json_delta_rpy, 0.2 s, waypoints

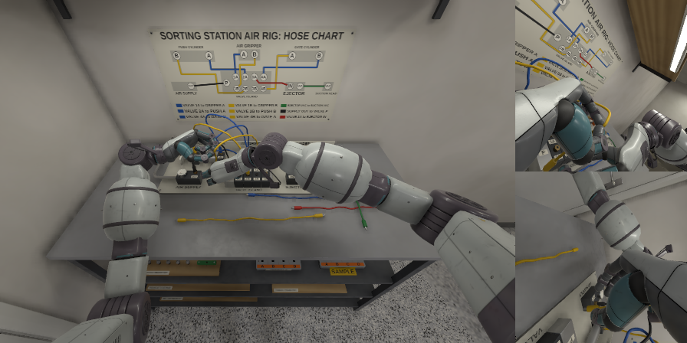R 626 132 137, 59 32 -74, -41 91 8, 34, tips 22 31 153, 34 85 155, 9 86 155. L 639 138 233, -33 -92 -20, -91 37 -20, 0, tips 24 -47 134, 28 -65 136, 9 -56 78. Base. Head 0 45. Camera 117 0 666, 71 0 -71, 0 -100 0

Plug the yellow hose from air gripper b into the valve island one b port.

{"right": {"position": {"x": 21.3, "y": 10.6, "z": -12.9}, "rotation": {"roll": 0.1, "pitch": -0.2, "yaw": 0.0}, "thumb": {"thumb_x": 0.1, "thumb_y": -0.3, "thumb_z": 0.0}, "index": {"index_x": 0.0, "index_y": -0.6, "index_z": 0.0}, "middle": {"middle_x": 0.0, "middle_y": 0.1, "middle_z": 0.0}}, "left": {"position": {"x": 0.4, "y": -0.1, "z": -0.3}, "rotation": {"roll": -0.1, "pitch": 0.0, "yaw": 0.0}, "thumb": {"thumb_x": 4.2, "thumb_y": -23.8, "thumb_z": -15.1}, "index": {"index_x": 4.9, "index_y": 21.8, "index_z": -16.1}, "middle": {"middle_x": 0.0, "middle_y": 0.0, "middle_z": -0.1}}}
